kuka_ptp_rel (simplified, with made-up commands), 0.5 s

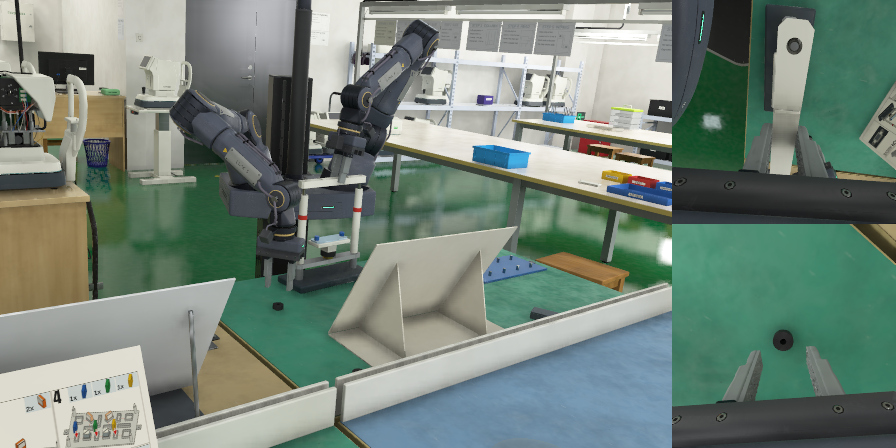R joints 23 68 36 88 -73 57 -98, 519 -159 820, 0 0 -100, -53 -85 0, 46. L joints -2 19 36 125 -31 45 -7, 321 37 1049, 8 -19 -98, 92 40 0, 23. Torso joints 584. Base. Camera 1974 -493 1389, -92 30 -26, 29 95 7

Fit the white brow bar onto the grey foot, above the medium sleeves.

L: PTP_REL {A1 -0.27, A2 0.76, A3 -0.63, A4 0.53, A5 -1.08, A6 -1.07, A7 0.79}
L: GRIP(0.0)
